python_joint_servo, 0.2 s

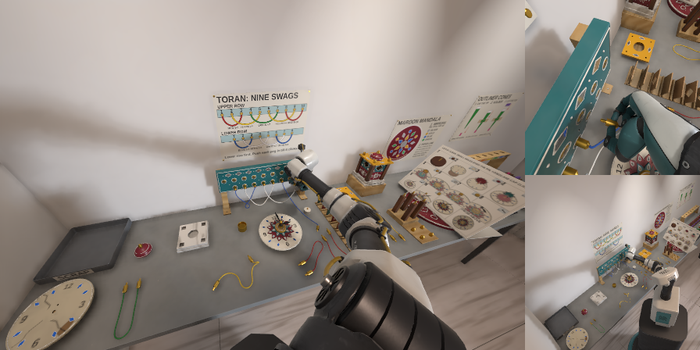R joints 13 60 76 44 -80 122, 435 -668 162, 58 20 -79, -43 -75 -51, 2, tips 18 34 106, 18 57 108, 6 45 63, -10 43 56, -22 42 51. Torso joints 417. Base. Head -45 35. Camera 55 -70 717, 58 -58 -58, -71 -71 0
arm.servo_j([0.233, 1.048, 1.334, 0.761, -1.403, 2.129])
arm.gripper.move(0.002)
arm.move_thumb(0.018, 0.034, 0.106)
arm.move_index(0.018, 0.057, 0.108)
arm.move_middle(0.006, 0.045, 0.063)
arm.move_ring(-0.010, 0.043, 0.056)
arm.move_little(-0.022, 0.042, 0.051)
torso.move(0.417)
base.move(0.000, 0.000, 0.000)
head.move(-0.784, 0.610)

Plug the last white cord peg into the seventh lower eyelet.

arm.servo_j([0.279, 1.018, 1.299, 0.725, -1.420, 2.095])
arm.gripper.move(0.000)
arm.move_thumb(0.018, 0.037, 0.105)
arm.move_index(0.019, 0.053, 0.106)
arm.move_middle(0.006, 0.044, 0.064)
arm.move_little(-0.021, 0.042, 0.051)
